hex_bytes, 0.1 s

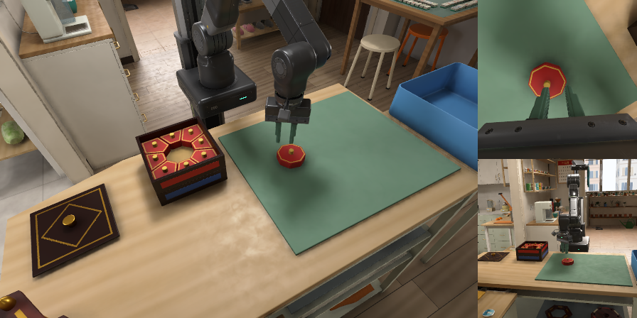R 99 524 579, -1 100 1, -99 -1 16, 26. Base. Camera 616, -4 72 69, 100 6 0

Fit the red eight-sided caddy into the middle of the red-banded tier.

7F57B7838800800800C35800800800
